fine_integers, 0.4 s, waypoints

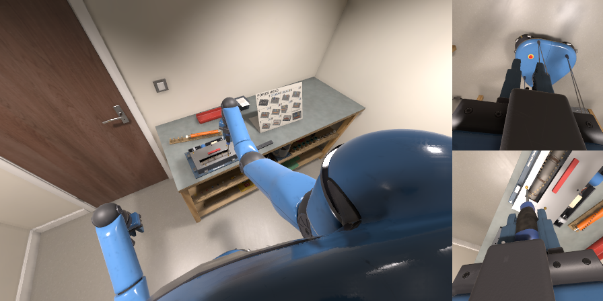R 657 -334 1070, 1 0 -100, 77 64 1, 30. L 411 230 1003, 1 0 -100, 0 -100 0, 22. Base. Head -27 52. Camera 98 -35 1762, 55 -28 -79, -45 -89 0
65712,-33421,106964,13292,28412,92,2976,41132,23025,100301,31406,-15,88,2176,0,0,0,-4706,9068

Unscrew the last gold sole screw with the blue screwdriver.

65959,-31079,107236,23644,20722,58,9,41091,23053,100321,31399,-15,74,2176,18,6,1,-4700,9066
